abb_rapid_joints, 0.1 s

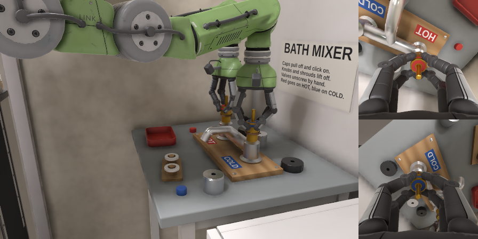R joints -20 -5 76 31 135 127 2, 522 -40 113, 0 0 -100, -89 46 0, 6, tips 20 -9 144, 18 13 146, -18 10 144, -18 -9 145. L joints -10 -11 82 31 45 -127 -11, 521 119 114, 0 0 -100, -41 91 0, 8, tips 19 12 145, 18 -12 146, -18 -9 145, -18 10 146. Torso joints 740. Base. Camera 178 -641 341, 24 92 -30, 97 -25 -2
T_ROB_R: MoveAbsJ [-19.7,-4.6,75.9,30.6,135.1,126.8,2.0], vmax, fine, tool0;
T_ROB_R: g_MoveTo 5.6;
T_ROB_R: Set_thumb [20.4,-8.9,144.3];
T_ROB_R: Set_index [18.4,12.7,145.7];
T_ROB_R: Set_middle [-18.4,9.6,144.3];
T_ROB_R: Set_ring [-18.4,-9.0,145.1];
T_ROB_L: MoveAbsJ [-10.4,-11.5,82.1,31.2,44.7,-126.8,-10.6], vmax, fine, tool0;
T_ROB_L: g_MoveTo 8.0;
T_ROB_L: Set_thumb [19.2,12.4,145.4];
T_ROB_L: Set_index [18.4,-11.6,145.6];
T_ROB_L: Set_middle [-18.4,-9.0,145.1];
T_ROB_L: Set_ring [-18.4,9.8,145.6];
Set_torso [740.5];
Set_base [0.0,0.0,0.0];

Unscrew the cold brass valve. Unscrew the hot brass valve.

T_ROB_R: MoveAbsJ [-19.8,-5.0,79.9,25.4,136.3,124.5,-24.5], vmax, fine, tool0;
T_ROB_R: g_MoveTo 0.0;
T_ROB_R: Set_thumb [17.4,-0.9,141.3];
T_ROB_R: Set_index [19.4,-5.2,137.7];
T_ROB_R: Set_middle [-17.4,-1.4,139.3];
T_ROB_R: Set_ring [-17.4,7.1,138.1];
T_ROB_L: MoveAbsJ [-10.6,-11.7,82.7,30.8,44.8,-127.1,15.8], vmax, fine, tool0;
T_ROB_L: g_MoveTo 0.4;
T_ROB_L: Set_thumb [18.0,2.7,141.2];
T_ROB_L: Set_index [18.4,5.2,137.7];
T_ROB_L: Set_middle [-18.4,6.3,138.0];
T_ROB_L: Set_ring [-18.4,-6.8,137.8];
